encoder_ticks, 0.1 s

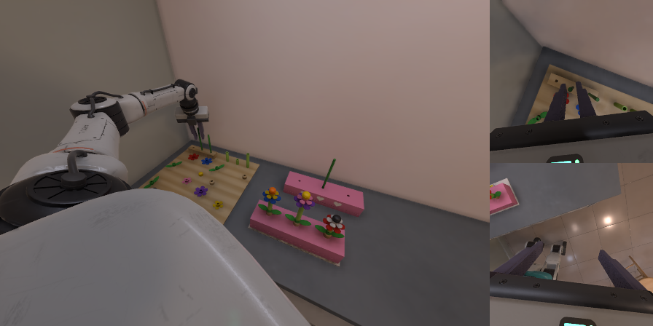R joints -29 130 54 112 128 -92 51, 366 -246 339, 0 0 -100, 0 -100 0, 128. L joints 63 84 -66 58 79 -69 32, 409 773 117, 20 28 -94, 83 -56 0, 22. Torso joints 392. Base. Head 51 40. Camera 124 66 551, 48 60 -64, 78 -63 0
1717,3528,2668,3323,3508,1004,2625,128,2768,3000,1294,2702,2945,1268,2407,22,392,0,0,2048,2629,2500

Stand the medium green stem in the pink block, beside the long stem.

1717,3529,2668,3323,3508,1004,2626,128,2768,3000,1294,2702,2945,1268,2406,0,392,0,0,2048,2629,2500
